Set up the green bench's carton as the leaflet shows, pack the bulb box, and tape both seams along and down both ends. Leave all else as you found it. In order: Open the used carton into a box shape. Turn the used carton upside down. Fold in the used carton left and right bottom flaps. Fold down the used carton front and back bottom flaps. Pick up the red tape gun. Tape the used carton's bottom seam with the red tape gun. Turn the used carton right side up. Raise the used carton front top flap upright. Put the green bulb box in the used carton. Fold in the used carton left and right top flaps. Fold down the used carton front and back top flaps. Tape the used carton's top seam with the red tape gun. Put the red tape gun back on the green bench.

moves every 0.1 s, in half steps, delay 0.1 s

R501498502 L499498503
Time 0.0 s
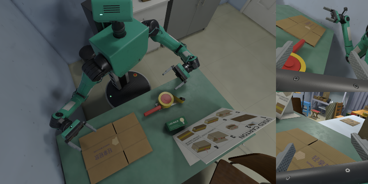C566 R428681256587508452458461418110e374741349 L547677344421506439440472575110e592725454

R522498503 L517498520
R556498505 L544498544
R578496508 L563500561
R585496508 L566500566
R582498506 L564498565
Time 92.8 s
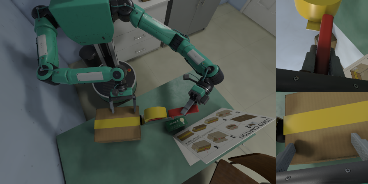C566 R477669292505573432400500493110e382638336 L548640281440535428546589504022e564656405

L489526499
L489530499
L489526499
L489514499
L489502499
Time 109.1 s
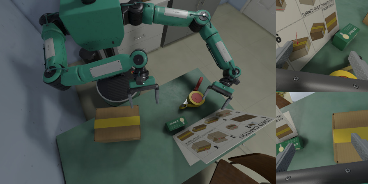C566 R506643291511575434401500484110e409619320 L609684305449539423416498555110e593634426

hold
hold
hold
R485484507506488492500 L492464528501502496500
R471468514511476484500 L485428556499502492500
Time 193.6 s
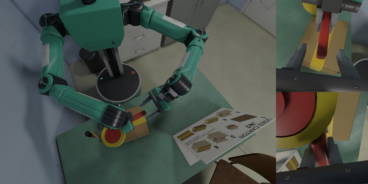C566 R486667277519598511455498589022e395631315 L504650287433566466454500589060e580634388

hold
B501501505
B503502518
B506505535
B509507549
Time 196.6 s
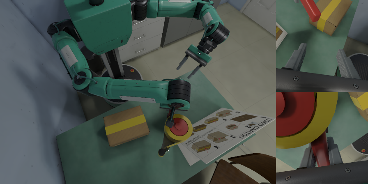C566 R538645288511599503401510505022e444614311 L554636332444566449432500574060e600629447

R502460493487464498500
R501462491487466498500
R501462489487466498500
R501460491487466498500
R502460493486466496500
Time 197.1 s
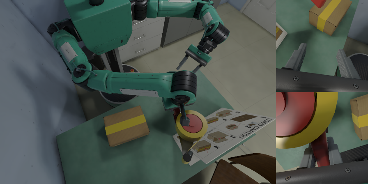C566 R539637285511599497404510474022e447607314 L554636332444566449432500574060e600629447

R503460491486466496500
R503460491487466498500
R502460493487464498500
R502460493489464497500
R502462493488466496500
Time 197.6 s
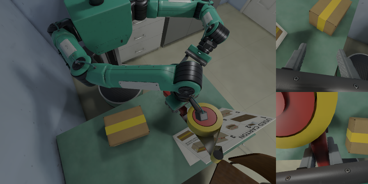C566 R541627282515598491419507442022e448601317 L554636332444566449432500574060e600629447

R502464493486466496500
R500468494487466498500
R500484500489464499500
R497500505492464501500
R491524511495466504500
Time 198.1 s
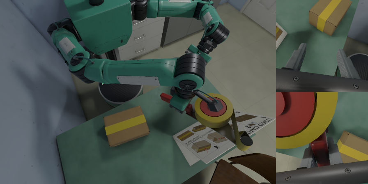C566 R542623282519597487446499416022e447599317 L554636332444566449432500574060e600629447

R487546519498466507500
R484568527499466511500
R481582532500468513500
R480594534500466513500
R480594534502466512500
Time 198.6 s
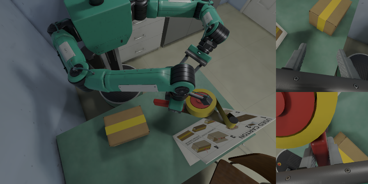C566 R538643288511599491473494404022e443610311 L554636332444566449432500574060e600629447

R480596534503468514500
R479594532501468515500e504558494
R482592533501468515500 Le499498496
R482592533502468512500e504552501
R480592534502466512500 L496496501e499496498
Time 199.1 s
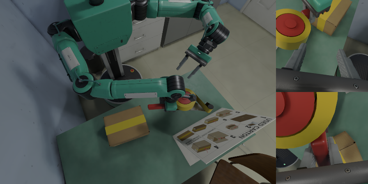C566 R534670297498600493506493400022e442623309 L554635332444566449432500574060e600629447

R479598532503466514500e506556504
R481590532503468514500
R480598534503468514500
R481590532502468512500
R483584531504470511500
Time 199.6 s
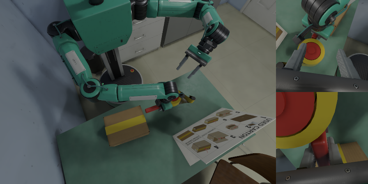C566 R528700307484598491541498409022e443637311 L554636332444566449432500574060e600629447

R489550518503480508500
R496514508
hold
R496494501
R498500501
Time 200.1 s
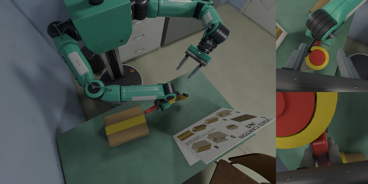C566 R527705308482598490546499411022e444640312 L554635332444566449432500574060e600629447

R503530503503500497500
R506560504
R503562503
R503546503
R501530504
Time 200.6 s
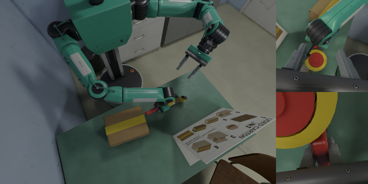C566 R528718308482598490546500411022e446647315 L554636332444566449432500574060e600629447

R499518503
R498508501
R498506501501500497500
hold
hold
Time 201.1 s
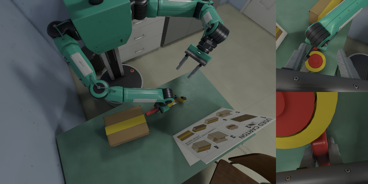C566 R529720309482598491546500411022e447648316 L554635332444566449432500574060e600629447

R498496501
hold
hold
hold
hold
hold
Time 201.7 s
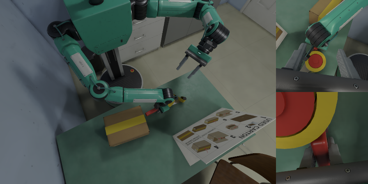C566 R529720309482598491546500411022e447648315 L554635332444566449432500574060e600629447

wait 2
R496494501501500497538
R496498501500500500500
hold
R499500503
hold
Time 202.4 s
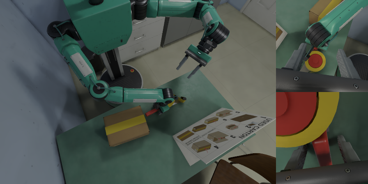C566 R528720309482598491546500411060e447648315 L554635332444566449432500574060e600629447

R501478504
R508450506
R509428509
R505418515
R497416518
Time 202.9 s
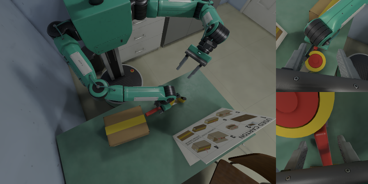C566 R531707311482598491546500411060e447641314 L554635332444566449432500574060e600629447

R490418522
R485418526
R484418528
R486440521
R492472509
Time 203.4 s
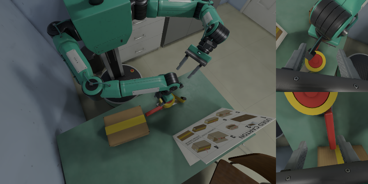C566 R528686317483598491546500411060e445630311 L554635332444566449432500574060e600629447

hold
R498500501
hold
hold
hold
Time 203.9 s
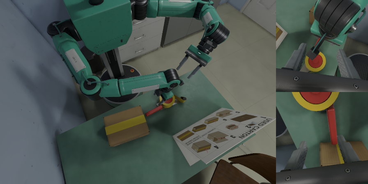C566 R528686317482598491546500411060e445630311 L554635332444566449432500574060e600629447

hold
hold
hold
hold
hold
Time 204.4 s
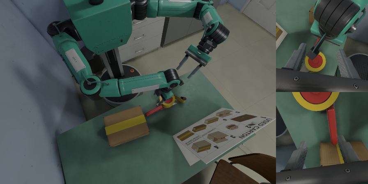C566 R528686317482598491546500411060e445630311 L554635332444566449432500574060e600629447

hold
hold
hold
hold
hold
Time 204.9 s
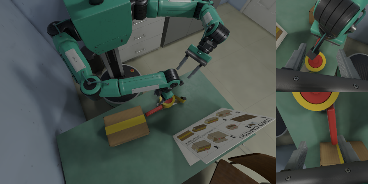C566 R528686317482598491546500411060e445630311 L554635332444566449432500574060e600629447

done
